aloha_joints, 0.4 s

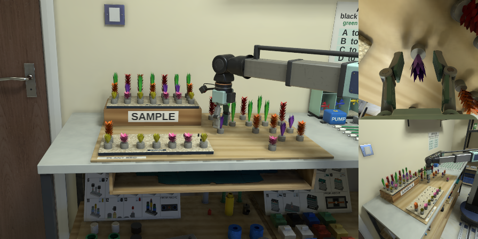R joints 50 89 141 142 0 -89 -5, 528 -568 47, 0 0 -100, -70 -71 0, 49. Torso joints 658. Base. Camera 836 690 445, -11 -95 -29, -99 11 3
[0.870, 1.553, 0.141, 0.142, -0.004, -1.553, -0.088, 0.51, 0.658, 0.000, 0.000, 0.000]

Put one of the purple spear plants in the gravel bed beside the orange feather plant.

[0.870, 1.553, 0.141, 0.142, -0.004, -1.554, -0.088, 0.23, 0.658, 0.000, 0.000, 0.000]
